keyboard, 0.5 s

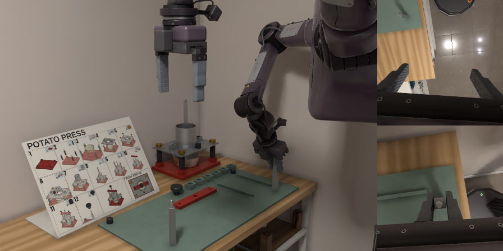R 309 514 1325, 35 88 32, 69 -1 -72, 19. L -18 132 752, 0 100 0, 57 0 -82, 110. Base. Camera 615, 0 26 97, 100 1 0

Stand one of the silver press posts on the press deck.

R> a1 r14 w1 x19
